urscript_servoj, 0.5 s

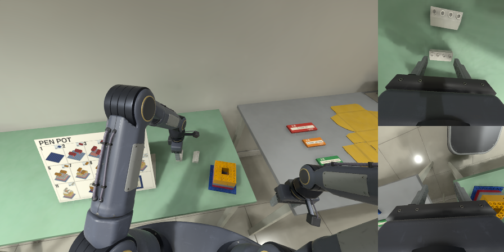R joints 7 10 -19 135 -30 30 -3, 278 -323 114, 0 0 -100, -5 100 0, 66. L joints -21 56 -17 91 -9 39 109, 509 109 43, 0 0 -100, -100 -2 0, 66. Torso joints 507. Base. Camera 51 7 759, 67 7 -74, 10 -99 0
servoj([0.1204, 0.1751, -0.3396, 2.3532, -0.5251, 0.5225, -0.0527]) # right
rq_move(101) # right
servoj([-0.3697, 0.9762, -0.2982, 1.5839, -0.1490, 0.6738, 1.9022]) # left
rq_move(101) # left
set_torso([0.507])
set_base([0.000, 0.000, 0.0000])

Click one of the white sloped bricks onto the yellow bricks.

servoj([-0.3753, 0.9810, -0.2993, 1.5821, -0.1482, 0.6708, 1.9073]) # left
rq_move(41) # left
